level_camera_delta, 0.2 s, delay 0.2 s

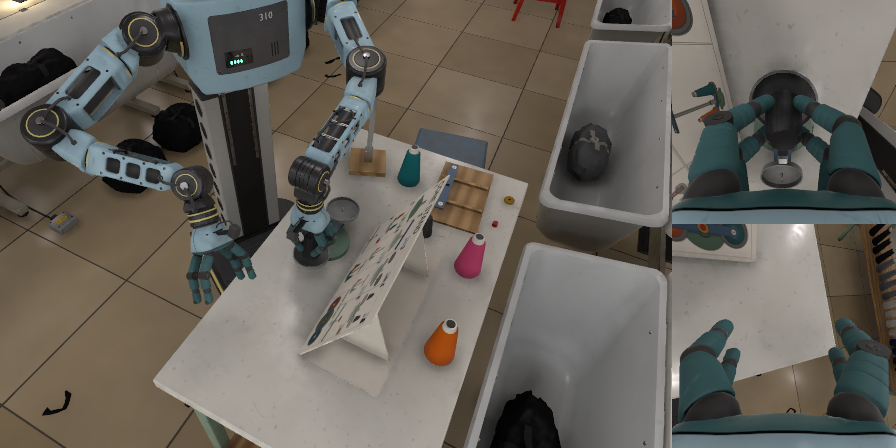R -206 811 550, 27 77 -58, -56 -36 -74, 106, tips 18 -61 131, 19 61 131, -19 61 131, -19 -61 131. L -33 856 701, 0 100 0, -89 0 45, 18, tips 19 17 130, 19 -18 131, -19 -18 130, -19 16 131. Base. Camera 942, 2 74 67, 100 -3 0

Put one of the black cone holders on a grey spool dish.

R500500500500500500500i500500500m500500500 L499508500500500500485t499493498i500516494m501515494r501484493 B500500500
